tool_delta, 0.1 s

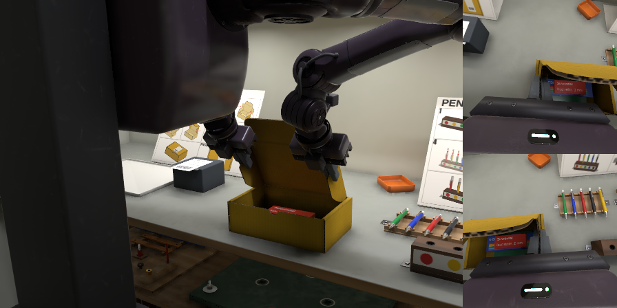R 202 308 992, 36 76 53, 83 0 -56, 2. L 21 309 1115, 36 76 53, 83 0 -56, 2. Base. Camera 1264, -1 25 97, 100 5 0

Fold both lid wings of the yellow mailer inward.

R500501501500500500528 L500500501500500500498 B500500500
